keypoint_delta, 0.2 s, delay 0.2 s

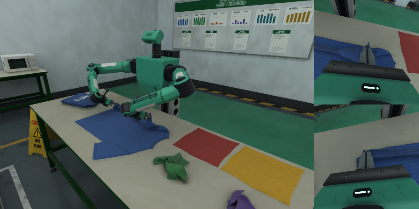R -369 594 1491, 59 52 62, 73 0 -69, 4. L -58 544 1136, 59 52 62, 73 -1 -69, 4. Base. Camera 1459, 0 37 93, 100 0 0

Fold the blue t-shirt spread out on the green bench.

R489517488507488501500488507 L476541473501488508508488502 B500500500
